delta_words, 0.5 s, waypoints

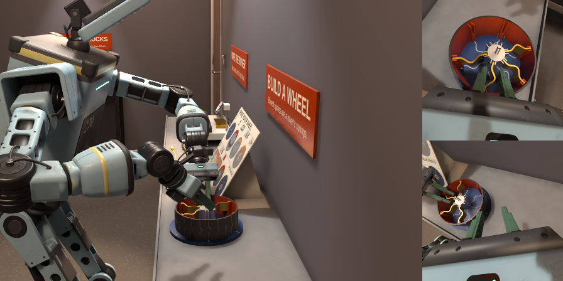R -18 475 1112, 54 72 44, 63 1 -78, 39. L -25 561 1328, 12 76 -64, -98 -2 -21, 25. Camera 630, 0 27 96, 100 0 0

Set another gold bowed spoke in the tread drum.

R right 0 L left 18 up 36 away 63 open 3
